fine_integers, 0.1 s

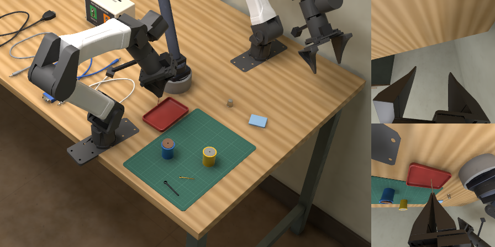R 72 -121 78, 36 40 -84, -71 71 3, 2. L 303 303 122, 70 -7 -71, 31 93 21, 75. Camera 1034 -907 1256, -51 47 -72, 65 76 5
7166,-12076,7849,-9842,24131,3282,170,30346,30301,12206,4731,23193,994,7500

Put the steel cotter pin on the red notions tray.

7137,-12057,7748,-9952,24115,3295,120,30346,30300,12205,4732,23193,994,7500
